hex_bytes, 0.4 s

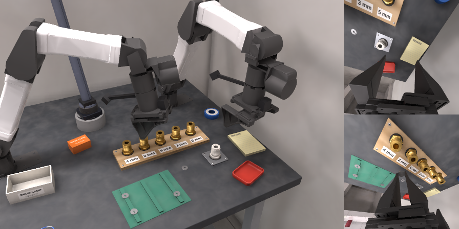R -87 517 679, 19 98 -5, 23 0 97, 17. L 185 495 723, -3 100 4, 80 0 60, 75. Camera 607, 0 55 83, 100 1 0

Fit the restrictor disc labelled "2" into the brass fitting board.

8A198D85E880867A1ECCB800800800800800800000
